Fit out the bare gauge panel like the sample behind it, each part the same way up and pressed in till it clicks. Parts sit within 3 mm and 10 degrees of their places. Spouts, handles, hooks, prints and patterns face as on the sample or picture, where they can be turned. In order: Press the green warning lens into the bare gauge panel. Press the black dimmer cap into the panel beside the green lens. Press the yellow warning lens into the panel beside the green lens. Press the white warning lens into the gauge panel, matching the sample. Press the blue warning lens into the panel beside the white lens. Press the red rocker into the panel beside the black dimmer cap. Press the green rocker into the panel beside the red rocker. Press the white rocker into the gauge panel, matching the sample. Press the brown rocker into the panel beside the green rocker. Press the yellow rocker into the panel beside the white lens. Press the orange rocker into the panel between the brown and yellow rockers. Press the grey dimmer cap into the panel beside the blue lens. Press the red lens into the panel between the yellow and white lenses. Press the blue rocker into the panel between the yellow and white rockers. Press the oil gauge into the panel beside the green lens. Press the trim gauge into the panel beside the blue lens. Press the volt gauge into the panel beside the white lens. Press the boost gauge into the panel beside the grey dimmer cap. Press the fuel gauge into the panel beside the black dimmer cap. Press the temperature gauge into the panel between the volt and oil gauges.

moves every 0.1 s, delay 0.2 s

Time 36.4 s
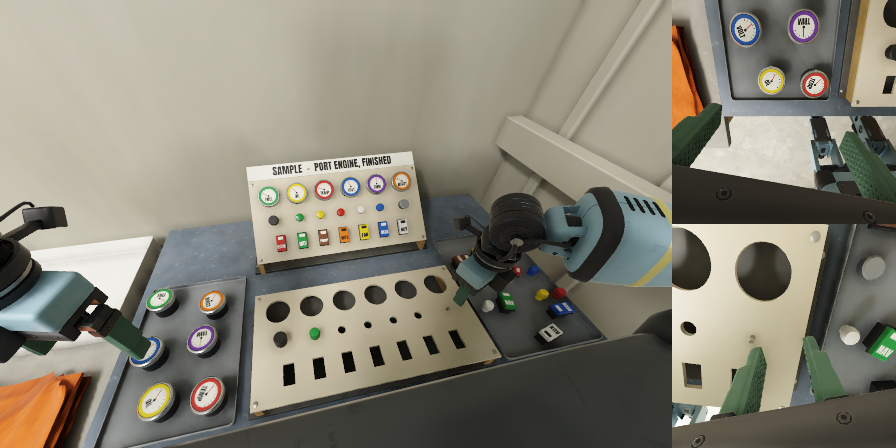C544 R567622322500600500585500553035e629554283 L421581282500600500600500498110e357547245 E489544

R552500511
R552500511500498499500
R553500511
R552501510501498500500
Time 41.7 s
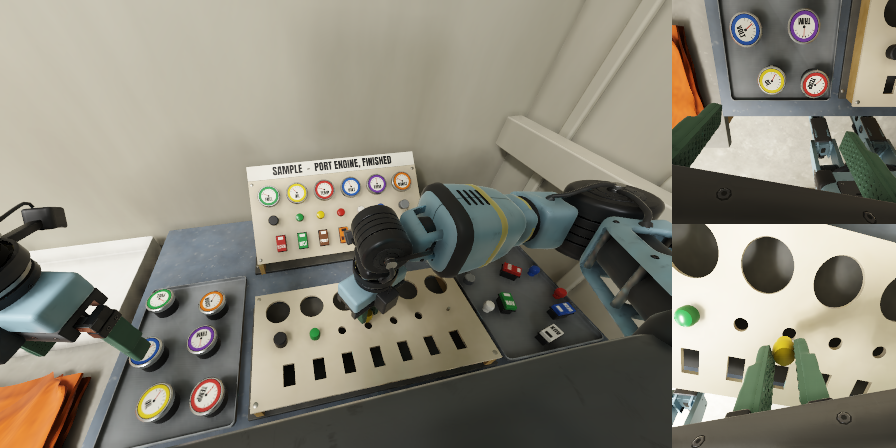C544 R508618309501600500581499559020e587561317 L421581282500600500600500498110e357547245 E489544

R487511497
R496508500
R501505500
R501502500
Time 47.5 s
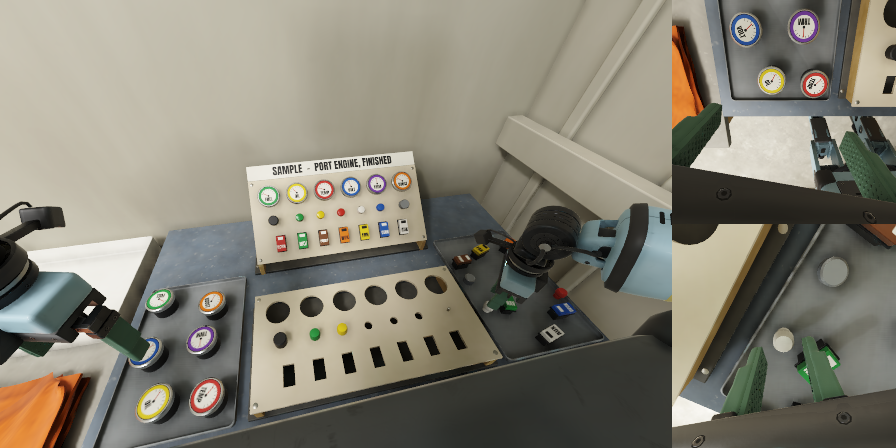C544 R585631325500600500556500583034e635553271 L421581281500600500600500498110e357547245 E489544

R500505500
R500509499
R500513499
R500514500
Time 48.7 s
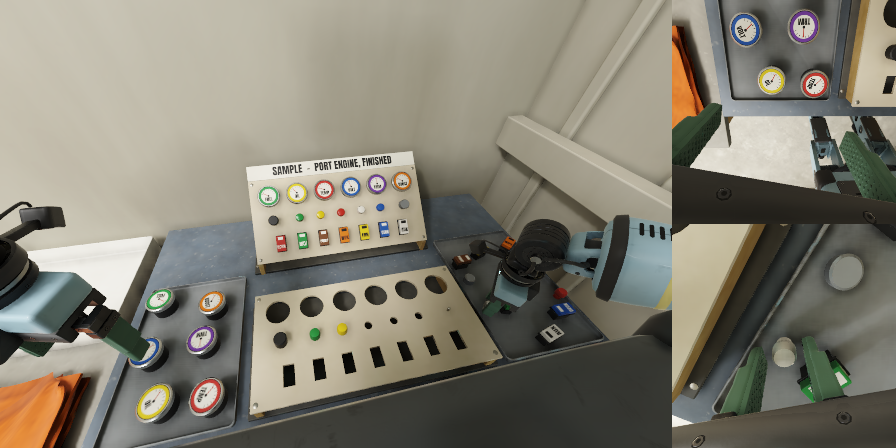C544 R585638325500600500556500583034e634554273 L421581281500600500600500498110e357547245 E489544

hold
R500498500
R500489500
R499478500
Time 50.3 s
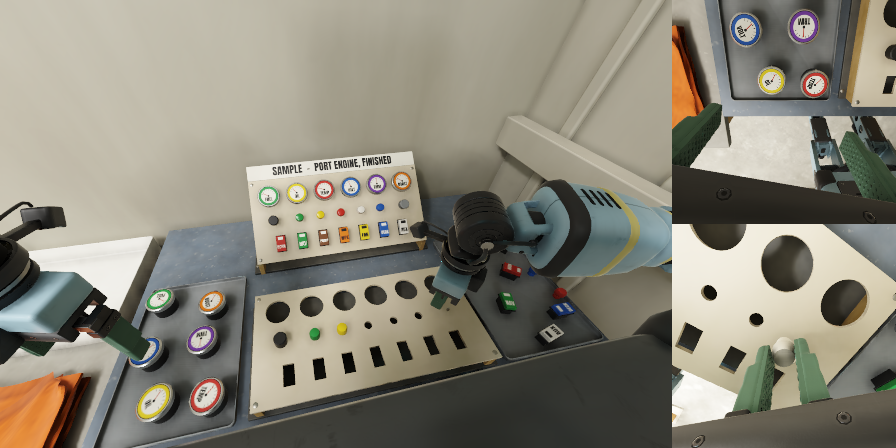C544 R545618317500600500556500583020e621556294 L421581282500600500600500498110e357547245 E489544

R465508493
R476511495
R488511497
R497508499
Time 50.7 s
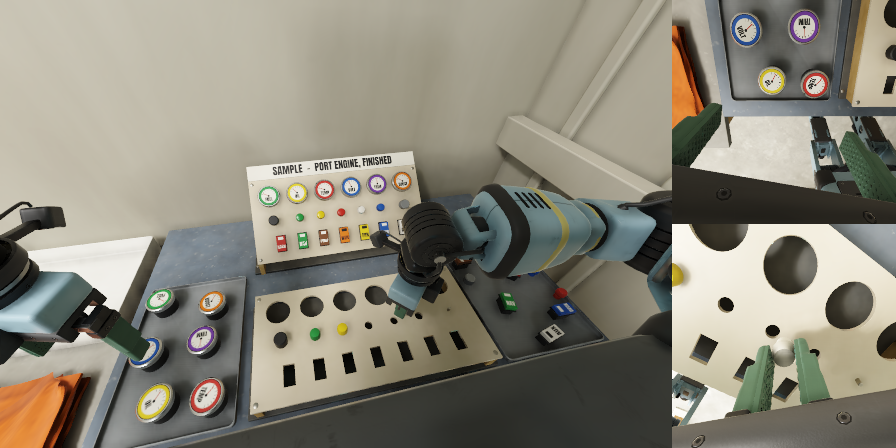C544 R528620313501600500556500583020e606559307 L421581282500600500600500498110e357547245 E489544

R501504500
hold
hold
hold
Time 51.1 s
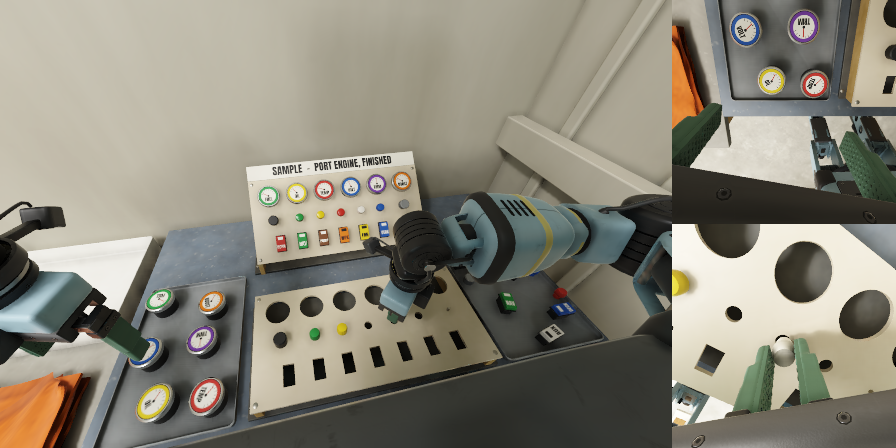C544 R526623313500600500556500583020e603561309 L421581282500600500600500498110e357547245 E489544

R500503499
R500505498
R500506498
R500506500
R500509500
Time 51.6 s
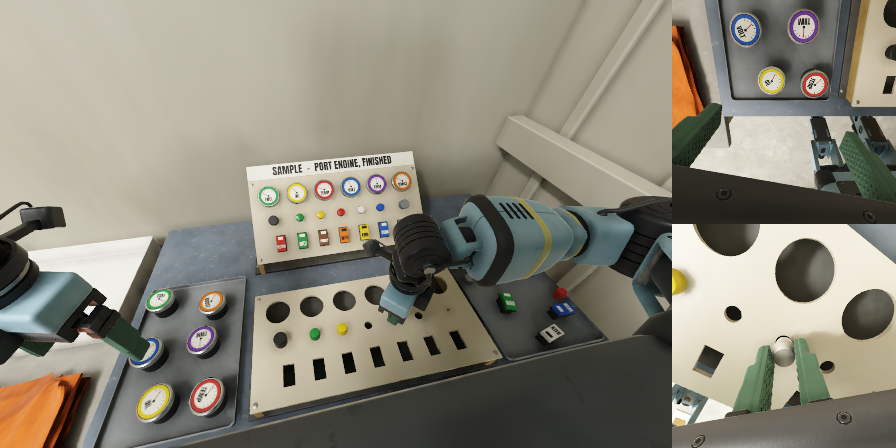C544 R526625313500600500556500583020e603562309 L421581282500600500600500498110e357547245 E489544

R500513500
R500514500
R500513500
R500513500
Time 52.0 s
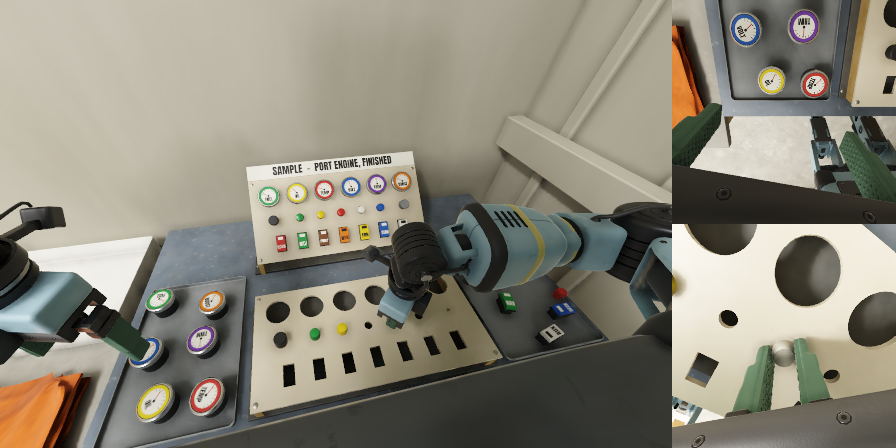C544 R526629313500600500556500583020e603564308 L421581282500600500600500498110e357547245 E489544

hold
hold
hold
R500505500
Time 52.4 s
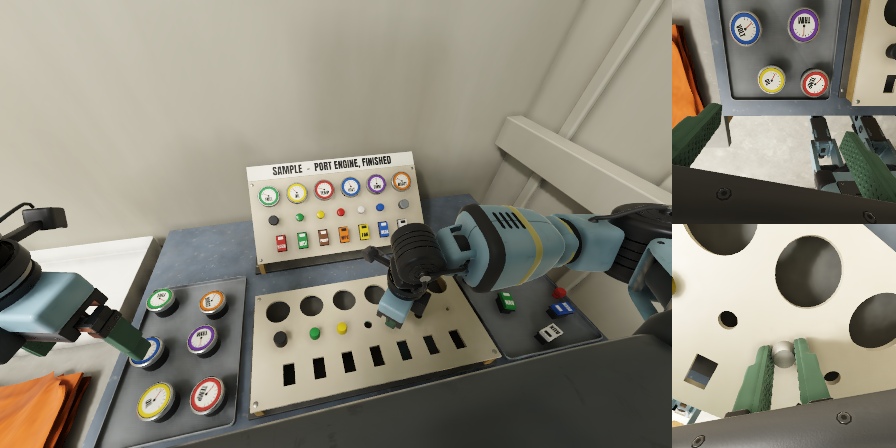C544 R526629313500600501556499583020e602564309 L421581282500600500600500498110e357548245 E489544

R500500500
R500499500
hold
hold
hold
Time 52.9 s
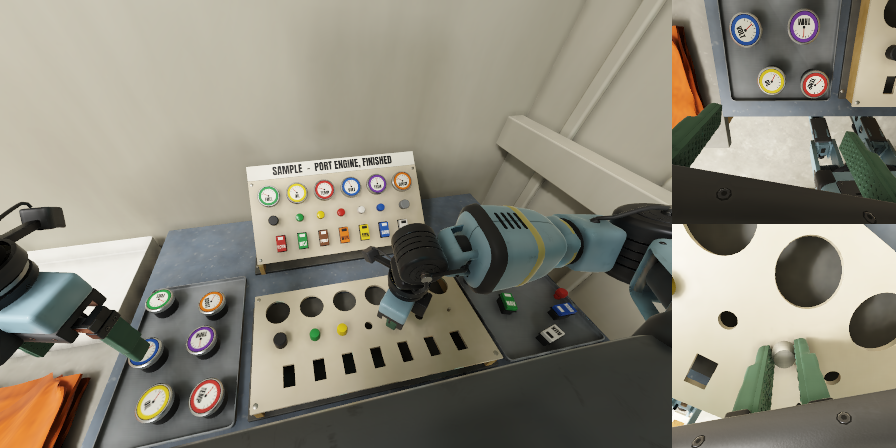C544 R526629312500600500556500583020e603564308 L421580281500600500600500498110e357547244 E489544

R500499500499500500511
hold
hold
R500500500
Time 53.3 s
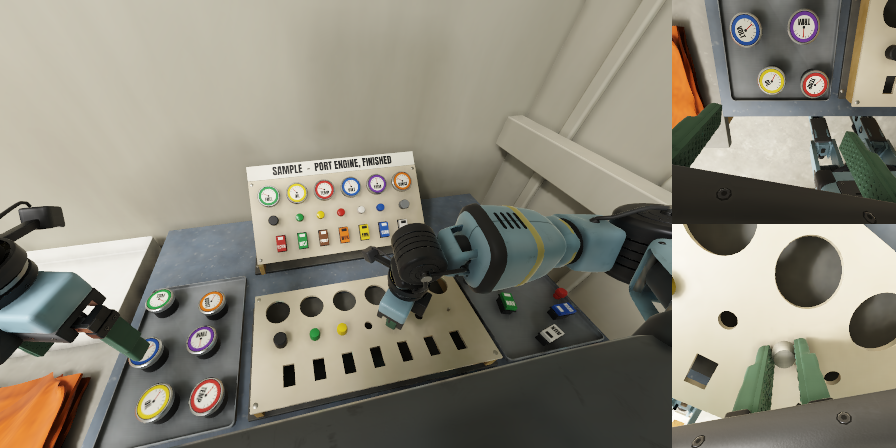C544 R526629312500600500556500583020e603564308 L421580281500600500600500498110e357547245 E489544

R500499500
R501491500
R505483502e505487499
R520483508500499500500
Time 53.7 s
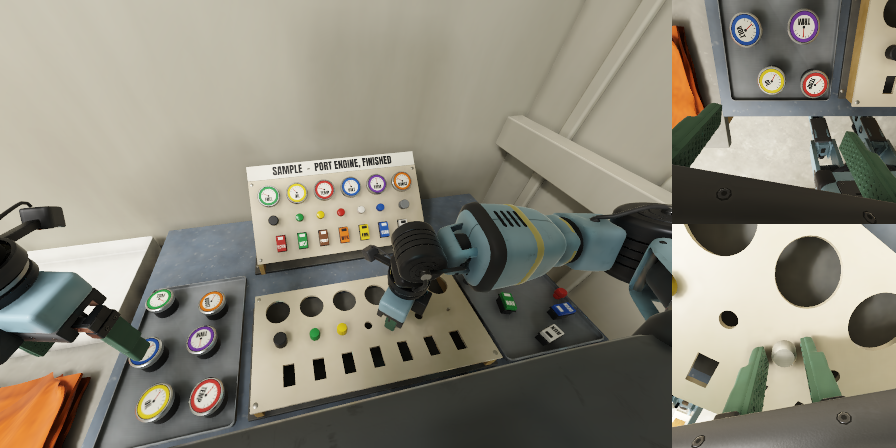C544 R526628313500600500556500583031e602564308 L421581282500600500600500498110e357547245 E489544

R536489514500499500503
R546495517500498500500
R550498519
R550500519500498499500
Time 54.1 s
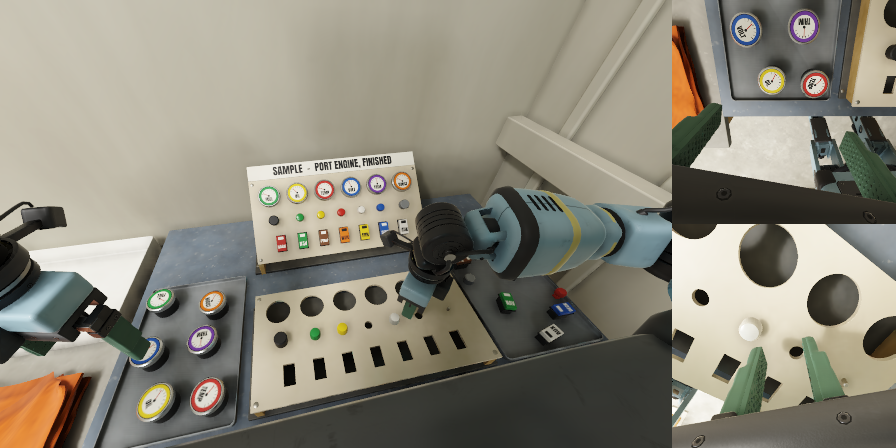C544 R537622317500600500555500583034e610559304 L421581282500600500600500498110e357547245 E489544

R550500519500497499500
R550500519500497500500
R550501518500498500500
R550501519500498499500
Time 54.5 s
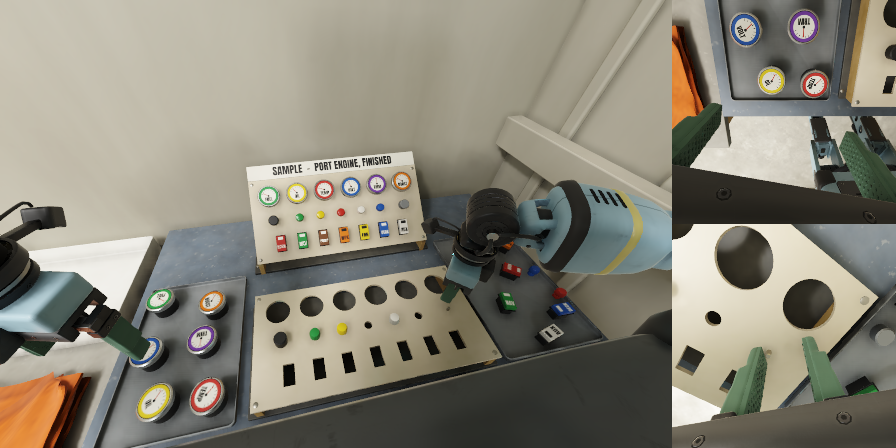C544 R559621326500600500552500585034e624555290 L421581282500600500600500498110e357547245 E489544

R550500519500497499500
R550499519500497500500
R550500519500497500500
R549500519
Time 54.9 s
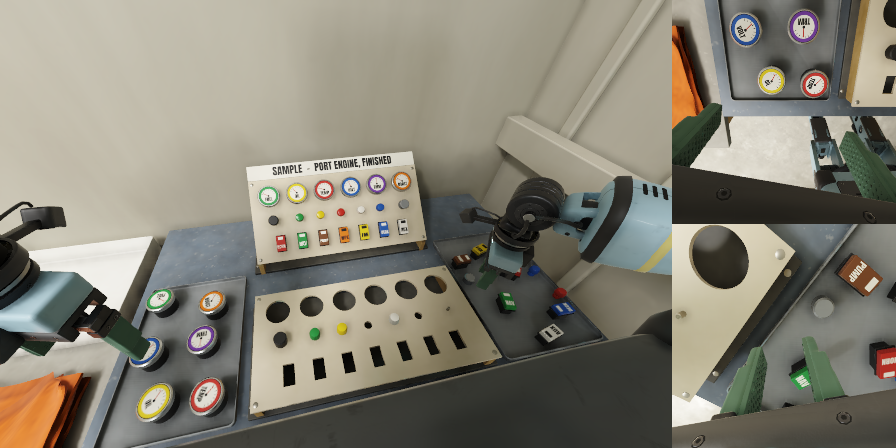C544 R581622334500600499549500587034e631553279 L421581282500600500600500498110e357547245 E489544

R549500519500498499500
R550500519500497499500
R550501518
R548505518501498500500e499498503
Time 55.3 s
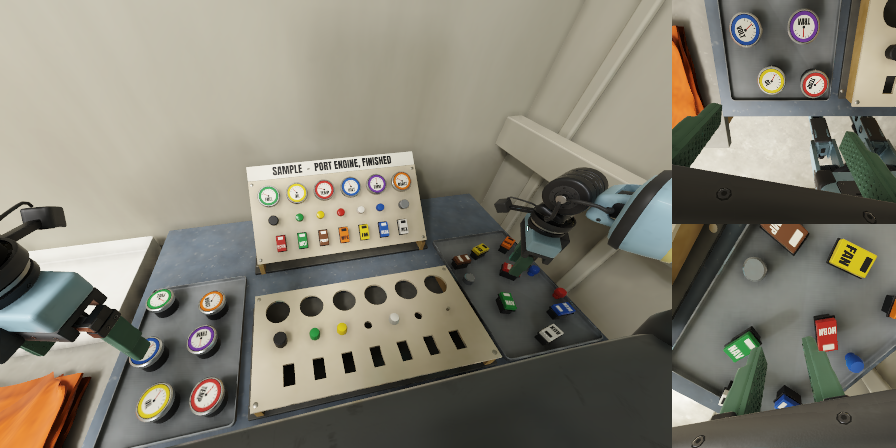C544 R603621342500600499545501589034e634552274 L421581282500600500600500498110e357547245 E489544

R544510517500497500500
R533515513500497499500
R520520507500498499500
R509518503
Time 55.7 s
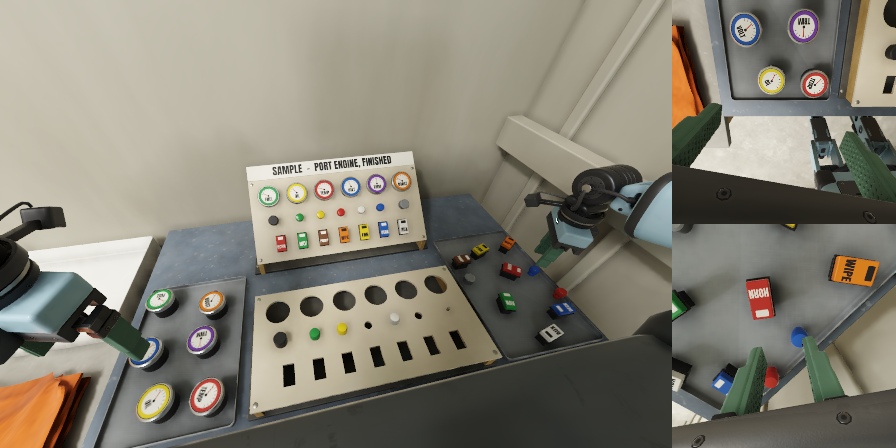C544 R623624350500600499542501591034e633551275 L421581282500600500600500498110e357547245 E489544

R503512501500499500500
R500506500
hold
hold
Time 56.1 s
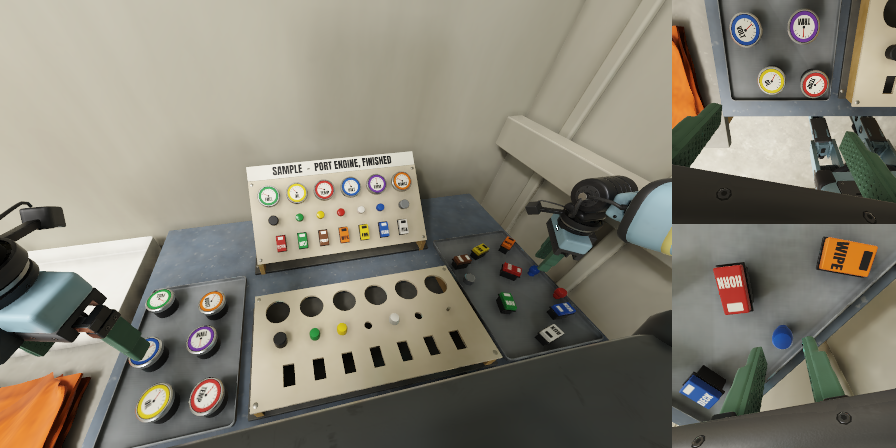C544 R627631351500600499540501591034e632553278 L421581282500600500600500498110e357547245 E489544

hold
R499504500
R499509499
R499513499
R500513500
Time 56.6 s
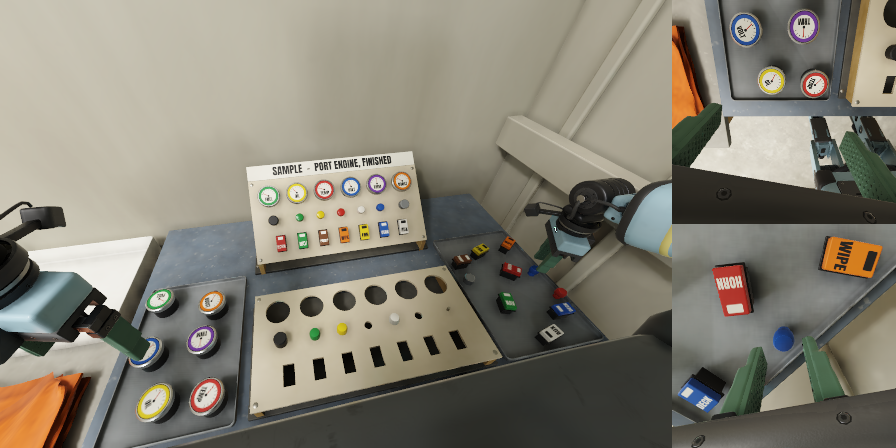C544 R627632351500600499540501591034e632554278 L421581282500600500600500498110e357547245 E489544

R500511500
R500508500
hold
hold
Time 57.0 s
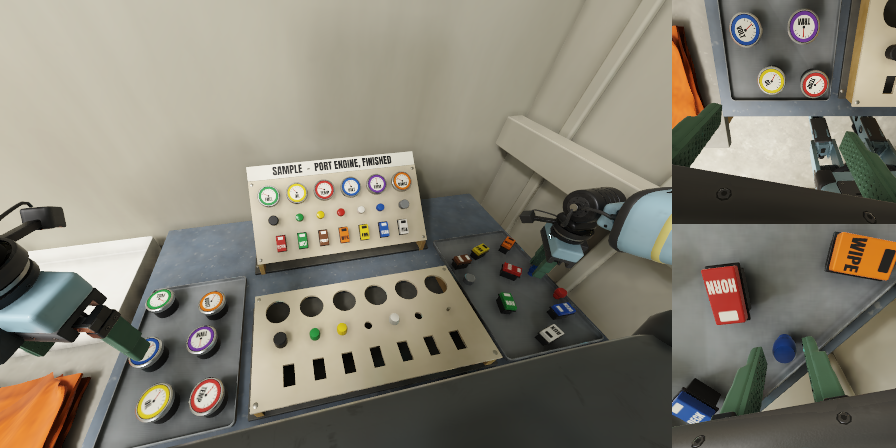C544 R627637351500600499541501591034e631555279 L421581282500600500600500498110e357547245 E489544

R500500500501500500474
hold
R500500500
hold
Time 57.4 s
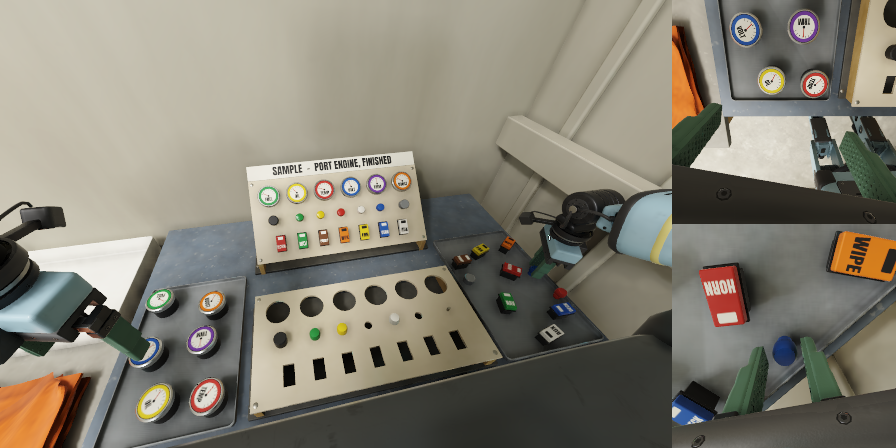C544 R627638351500600500541500591024e631556279 L421581282500600500600500498110e357547245 E489544

R499498500
R500489500
R500478500
R497467499
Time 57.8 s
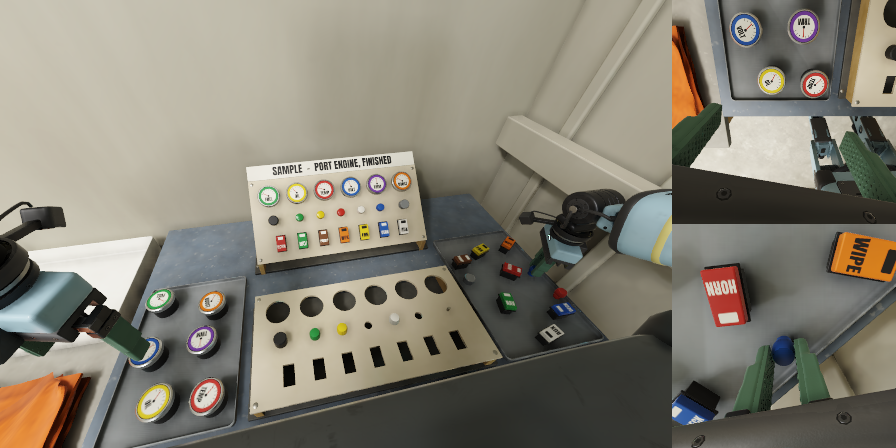C544 R626637350500600500540500591020e631555279 L421581282500600500600500498110e357547245 E489544

R491460497
R478465491
R465476485
R456488482
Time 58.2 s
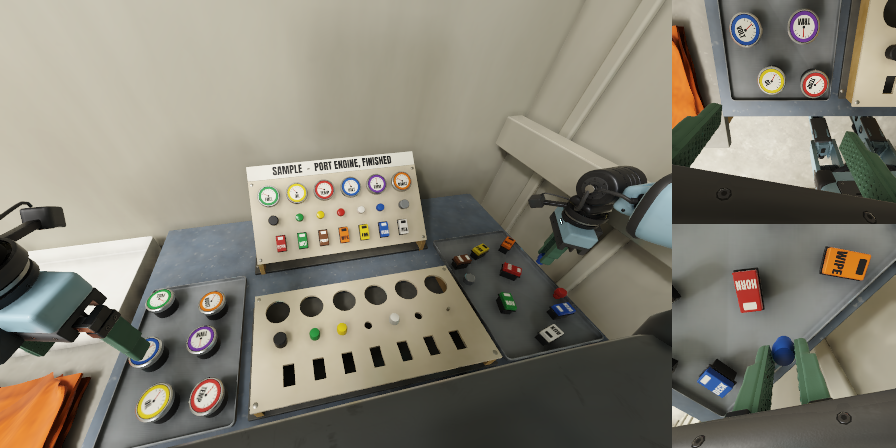C544 R624622350500600500541500591020e633552276 L421581282500600500600500498110e357547245 E489544

R453495482
R453499481
R453501481
R453501481
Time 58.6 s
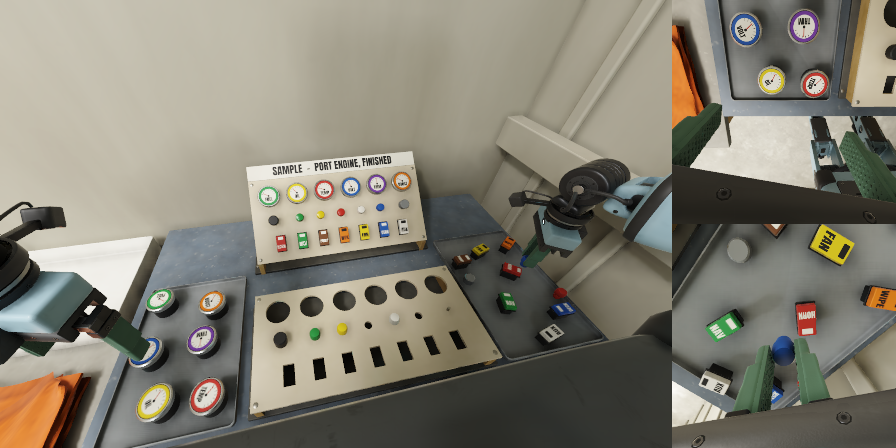C544 R604617342501600500540499591020e635550272 L421581282500600500600500498110e357547245 E489544

R453500481e495499511
R453500481
R453500482
R453501481
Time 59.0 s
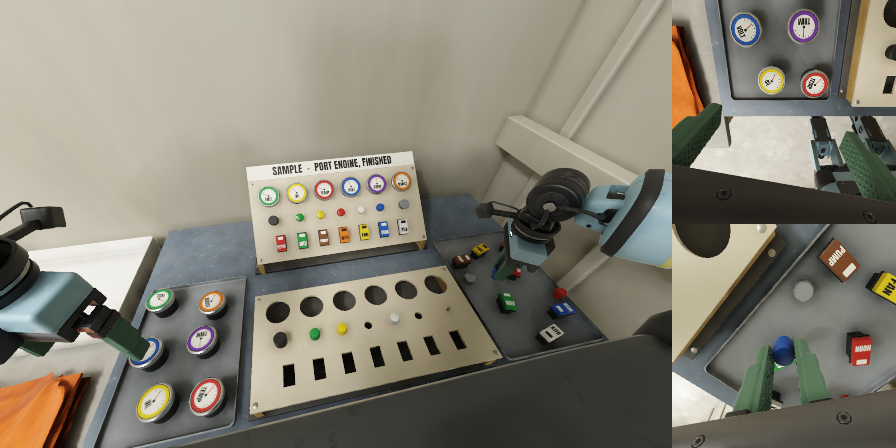C544 R584618333501600500540500591020e634551275 L421581282500600500600500498110e357547245 E489544

R453500481
R453500481
R453501481
R454502482e477505529
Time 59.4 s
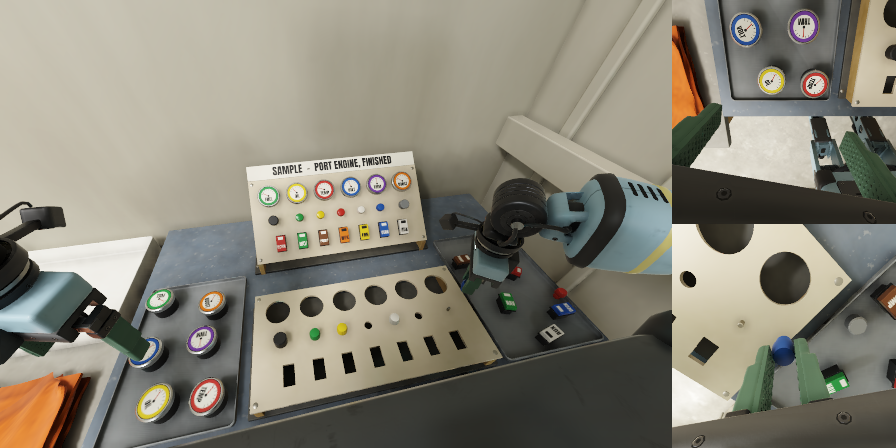C544 R563618325501600500540500591020e629553284 L421581282500600500600500498110e357547245 E489544

R458504483e476505528
R467508487e479508522
R478512490e485509515
R489510496500500501500
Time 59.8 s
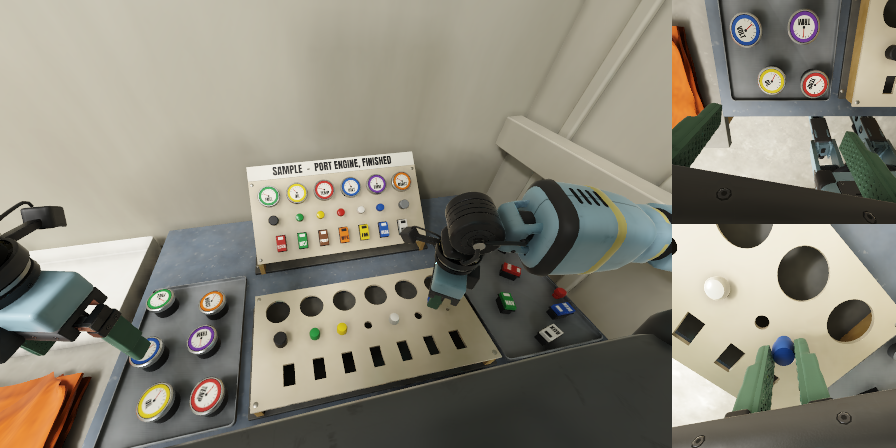C544 R544619317501600500540500591020e619555296 L421581282500600500600500498110e357547245 E489544

R497508499
R500504500
hold
hold
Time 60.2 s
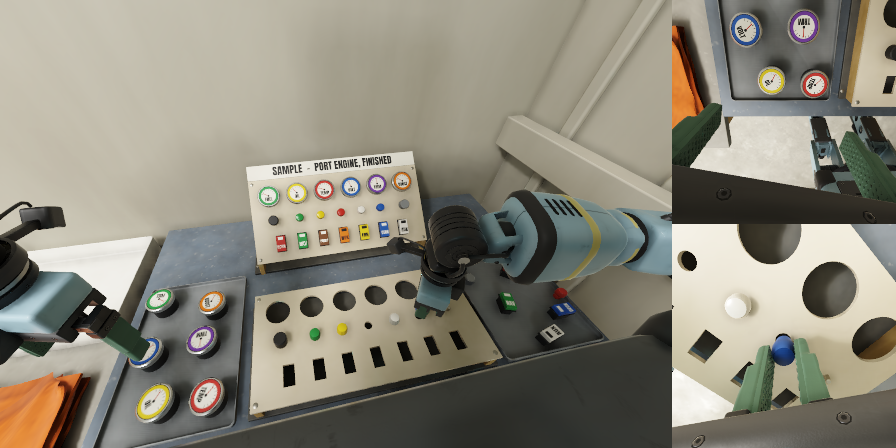C544 R540623315500600500540500591020e615558300 L421580282500600500600500498110e357547245 E489544

R501503499
R501505499
R500506499
R500507500
R500509500
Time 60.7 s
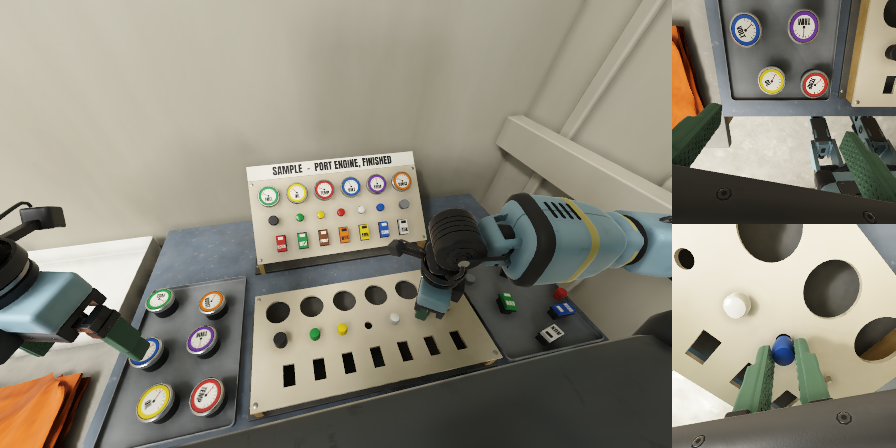C544 R540624315500600500540500591020e615559300 L421581282500600500600500498110e357547245 E489544

R500512500
R500513500
R501513500
R500513500
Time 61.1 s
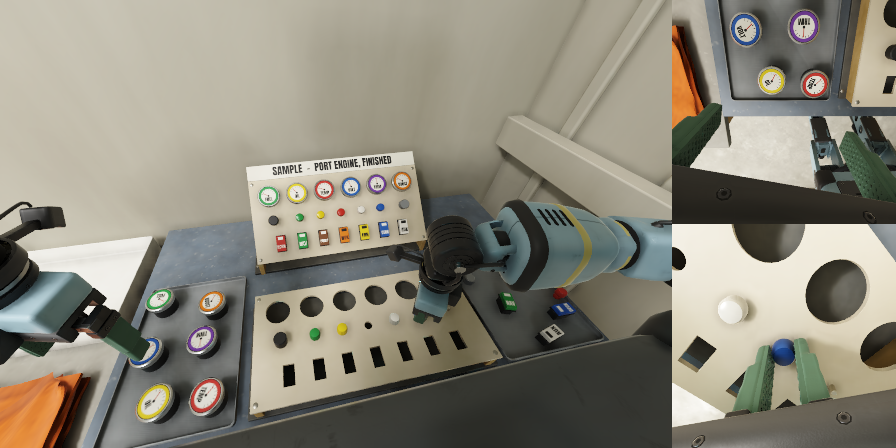C544 R540628315500600500540500591020e614561300 L421581282500600500600500498110e357547245 E489544

hold
hold
hold
R500505500
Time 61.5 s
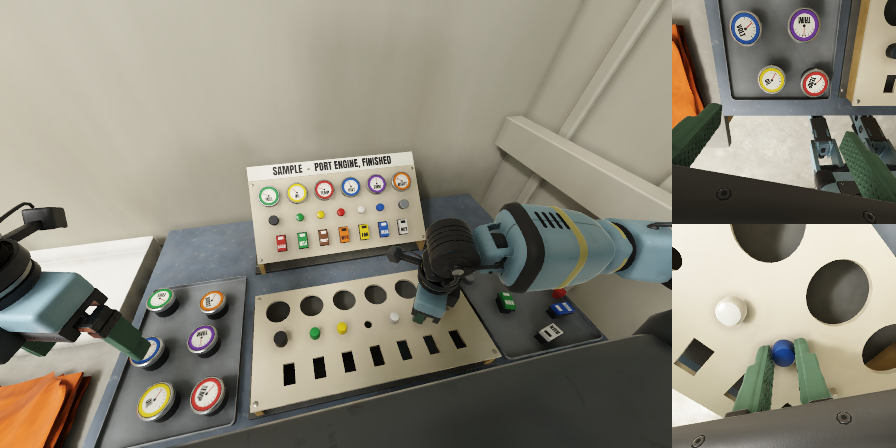C544 R540629316500600500540500592020e614561301 L421581282500600500600500498110e357548245 E489544

R500500500
R500499500
hold
hold
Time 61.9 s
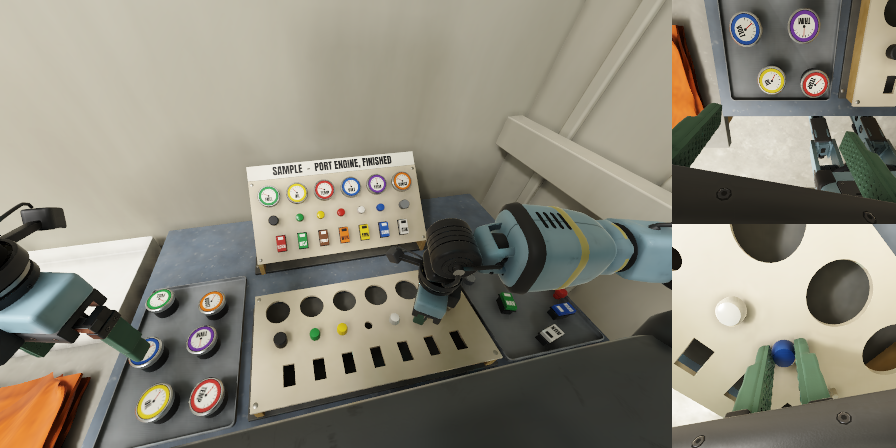C544 R540629315500600500540500591020e614561300 L421581281500600500600500498110e357547244 E489544

hold
R500499500500500500511
hold
hold
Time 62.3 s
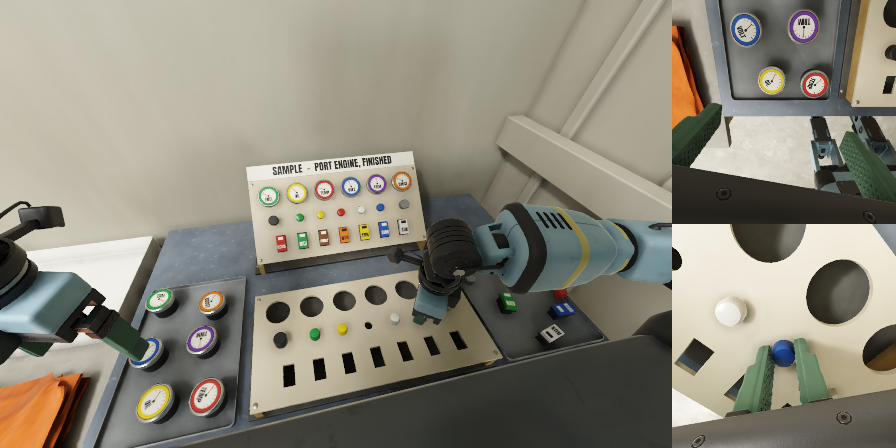C544 R540629315500600500540500591020e614561300 L421580281500600500600500498110e357547245 E489544

hold
R500498500
R501491500
R504484502
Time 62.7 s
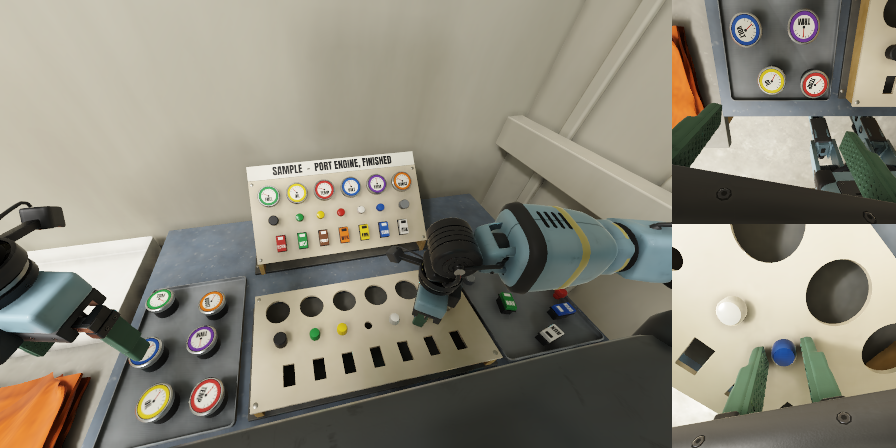C544 R540629315500600500540500591031e614561300 L421580282500600500600500498110e357547245 E489544

R517484509500501500500
R532488516500501500504
R542494520500501500500
R544498521500502500500e521489475
